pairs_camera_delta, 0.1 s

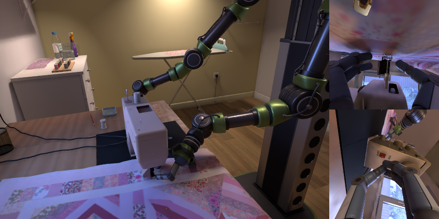R -131 42 1031, 16 47 -87, 38 -84 -38, 0, tips 0 -3 144, 12 5 146, -12 5 146. L -31 220 725, -80 59 13, 14 39 -91, 46, tips 0 32 130, 12 -31 130, -12 -31 130. Camera 515, -4 -91 -40

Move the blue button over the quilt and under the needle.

R: position x=+0 y=+0 z=+0 thumb thumb_x=+0 thumb_y=+1 thumb_z=+0 index index_x=+0 index_y=-2 index_z=+0 middle middle_x=+0 middle_y=-2 middle_z=+0 | L: position x=-3 y=+0 z=-1 grip=+1 thumb thumb_x=+0 thumb_y=+0 thumb_z=+0 index index_x=+0 index_y=+0 index_z=+0 middle middle_x=+0 middle_y=+0 middle_z=+0
